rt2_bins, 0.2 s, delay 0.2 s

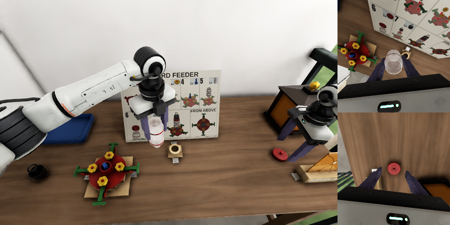R 456 -490 821, 0 0 -100, 98 -18 0, 86. L 500 15 914, 2 0 -100, 52 -85 1, 57. Base. Head -4 44. Camera 152 -6 1340, 72 -5 -69, -7 -100 0

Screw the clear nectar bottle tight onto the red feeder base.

0 128 128 128 128 128 128 84 115 164 139 127 128 158 149 128 128 128 128 128
